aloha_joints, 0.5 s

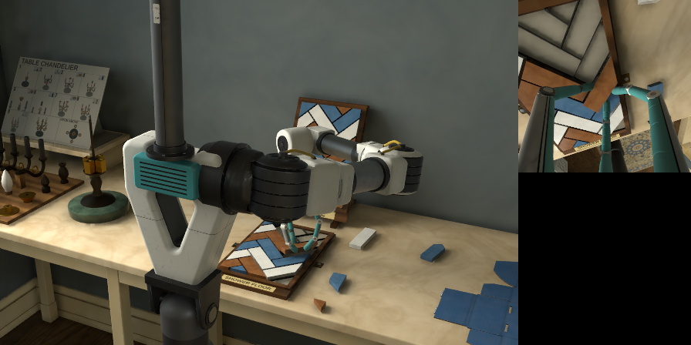R joints 80 23 -90 82 -98 95 12, 504 -41 44, -12 -13 -98, -67 -72 18, 35, tips 0 -30 199, 15 14 198, -15 14 197. Torso joints 392. Base. Camera -945 -665 916, 82 42 -38, 46 -89 0
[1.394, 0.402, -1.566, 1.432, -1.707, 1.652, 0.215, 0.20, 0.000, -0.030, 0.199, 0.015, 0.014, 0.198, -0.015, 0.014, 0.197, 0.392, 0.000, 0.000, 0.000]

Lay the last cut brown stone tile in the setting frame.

[1.382, 0.400, -1.574, 1.431, -1.725, 1.635, 0.219, 0.11, 0.000, -0.019, 0.197, 0.011, 0.007, 0.196, -0.011, 0.008, 0.195, 0.392, 0.000, 0.000, 0.000]
